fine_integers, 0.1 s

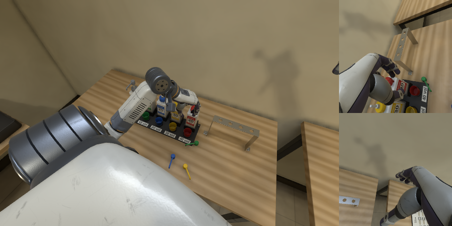R 624 -26 573, 0 0 -100, 100 0 0, 96, tips 15 -12 123, 21 106 124, 4 106 125, -13 107 122, -28 104 102. L 438 266 267, 4 -4 -100, -83 55 -6, 35, tips 15 -22 124, 24 -72 125, 7 -72 125, -10 -41 66, -21 -40 59. Base. Head 44 52. Camera 104 52 774, 44 42 -79, 69 -72 0
62439,-2592,57325,-22206,-22208,1,9600,1500,-1203,12307,2110,10564,12424,398,10632,12533,-1252,10668,12163,-2812,10436,10222,43840,26568,26686,-14778,27493,-817,3457,1476,-2201,12396,2407,-7151,12516,655,-7164,12498,-979,-4054,6583,-2104,-3951,5944,0,0,0,7665,9113

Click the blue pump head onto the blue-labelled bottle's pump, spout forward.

62445,-2588,57315,-22217,-22218,6,9600,1492,-1200,12307,2112,10562,12425,393,10631,12533,-1256,10666,12164,-2815,10434,10224,39585,25469,23053,-14987,27434,-681,3525,1483,-2239,12394,2482,-7190,12549,719,-7179,12504,-981,-4054,6598,-2161,-3949,5878,1,-6,1,7656,9114
